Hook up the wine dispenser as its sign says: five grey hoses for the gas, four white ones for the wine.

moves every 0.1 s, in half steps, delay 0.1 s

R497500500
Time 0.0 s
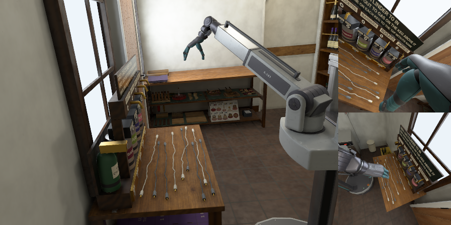C520 R533559650499600500400499509093t515490622i521603619m504605623r487605619l472601598e572520632

Rm500499500
Ri498500500m500485501r500493502l500498501
Ri496500500m500461494r500464501l501481507
Ri495500500m501442477r501442485l504457503
Rm502448465r503438464l509439482
Rm502469470r504460461l509450468
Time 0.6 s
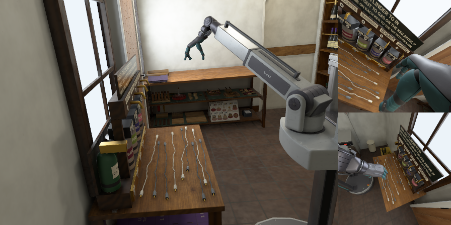C520 R533559650499600500400499509075t515490622i517603619m505557612r487560616l473572605e572520632

Ri499500500m501488483r503482471l507473470
Rm501496493l503492483
Rr500499495
Rr500499498l501499497 B500496501
Rr500500498 B502485505
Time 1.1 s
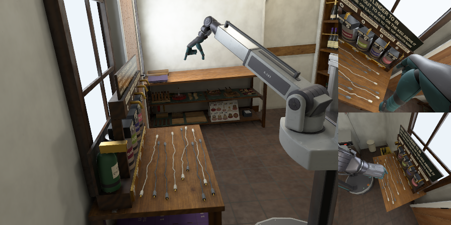C520 R533559650499600500400499509065t515490622i516603619m506536587r491532580l481533572e572520632

B504471509
B505459512
B506450515
B507444518
B508442518
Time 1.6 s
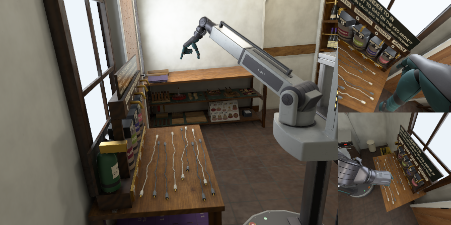C520 R526559665499600500400499505065t515490622i516603619m506536587r491531578l481532571e567520646

B508445517
B506451515
B505461512
B503474508
B501488504
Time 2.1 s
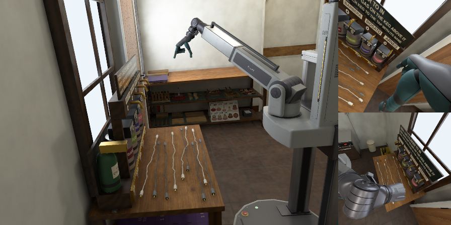C520 R516559685499600499400499499065t515490622i516603619m506536587r491531578l481532571e558520669

hold
hold
hold
hold
R491514484497500500500t500503500i500498501
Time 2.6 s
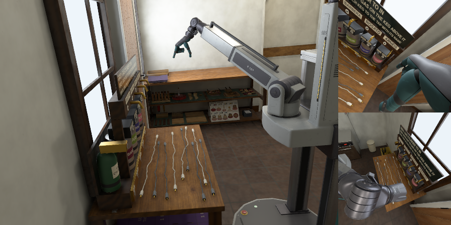C520 R515559685499600500400499499065t515490622i516603619m506536587r491531578l481532571e556520671

R486528459496498501500t500506500i500495502
R480540441494498500500t500509500i499492502
R475552432492498499500t500511500i499490503
R471560422490498501500t500511500i500490502
R470562417489498499500t500512500i500492502
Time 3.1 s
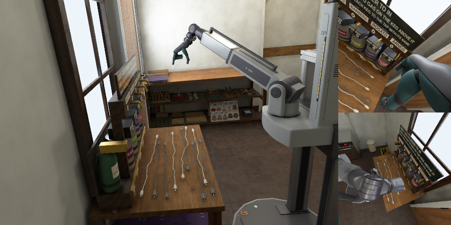C520 R511570671499600494400499497049t515501622i515594621m506536587r491531578l481532571e554528663

R470562417489496499500t500511500i500492501
R470562417490496501500t500508500i500492501
R470564417490498501500t500506500i500490501
R470564414489498499500t500504500i500489500
R470562417487498501500t500504500i500489500
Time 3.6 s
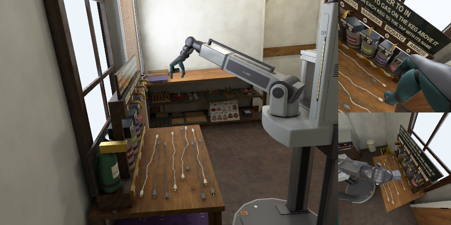C520 R503587648500599484400499495029t515514622i515581623m506536587r491531578l481532571e549545646

R470562417487496501500t500505500
R470562417489496499500t500506500i500495500
R470564417490498501500t500507500i500495500
R470564417490498501500t500507500i500495500
R472562416489498499500t500504500
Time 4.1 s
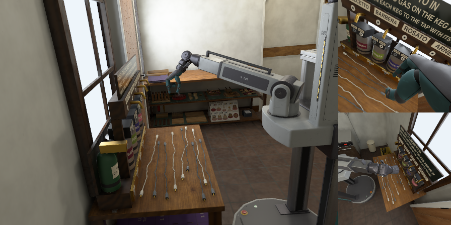C520 R496605624501596473400498492016t515522622i515569623m506536587r491531578l481532571e543562630

R470562417489498499500t500505500
R471562419490496501500t500501500i500498500
R471564419490496501500t500509497i501490498m500500499r500499498l501500499
R470564417489498499500t500502500i500499500m499500500r500500499l501500500
R470562417489498499500t500502500i500502500
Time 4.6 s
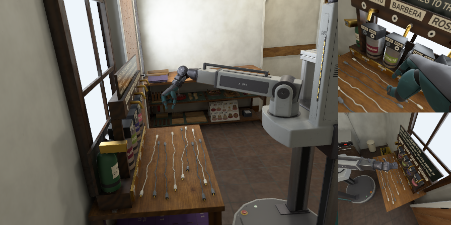C520 R488623600502593464401498489004t515529621i516562622m506536586r491531578l482532570e537578614

R471562419490498501500m500500501
R470564417489498502500
R470564417487498501500
R471562419489498499500
R471562419490498501500
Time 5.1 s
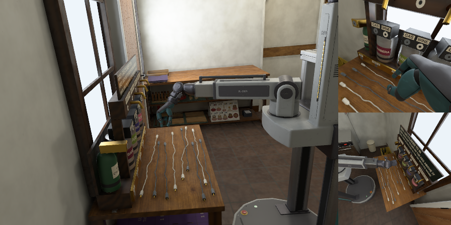C520 R481640576504589454401498487007t515529622i516566623m506536587r491531578l482532570e530595599

R469562419489498499500
R469562419489496499500
R470564417490496501500
R470564417489498499500
R470564417489498499500
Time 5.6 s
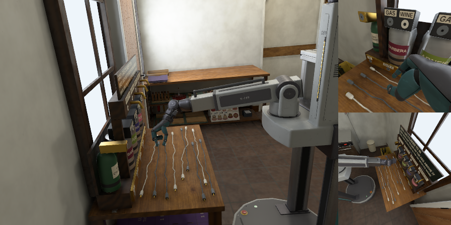C520 R473658552506584446401498484007t515529622i516566623m506536587r491531578l482532570e522612584

R469564419489498499500
R470562420489498499500
R470562420490498501500
R471560424490498501500
R474554430492498499500
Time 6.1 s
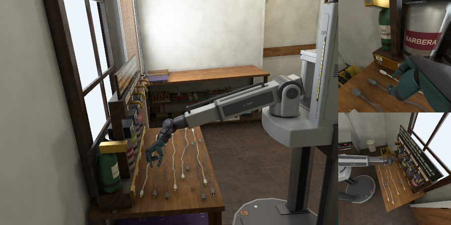C520 R466676528509578438402497482007t515529622i516566623m506536587r491531578l482532570e513630568

R478540445492498499500
R484528463
R493514482497500500500
hold
hold
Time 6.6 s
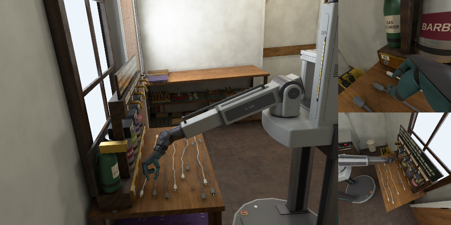C520 R462684517510574434402497481007t515529622i516566623m506536587r491531578l482532570e507641558

R498500501
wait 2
R502508490504500502500
R505518475510500502500
R507526462513502502500
R510532457515502502500
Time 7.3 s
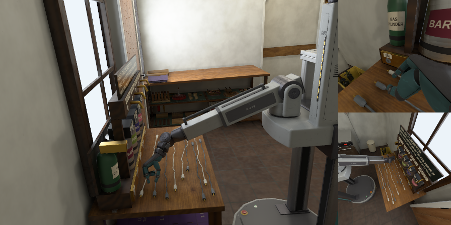C520 R463687513509577437402497481007t515529622i516566623m506536587r491531578l482532570e508641555

R508534461513502502500
R506536471510502502500
R502534485
R501528492
R499516498
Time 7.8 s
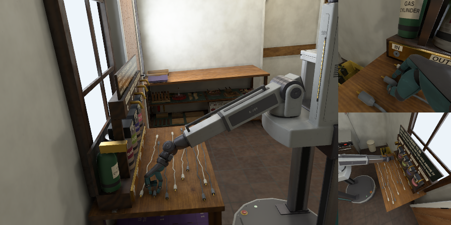C520 R465696505507583444402497483006t517530622i516566623m506536587r491531578l482532570e510647544

Rt497498501
Rt495497501
Rt494496501
Rt493496502
R499508498t492495502i499500500
R499506498t494497502i500498500
Rt496501501i501495499
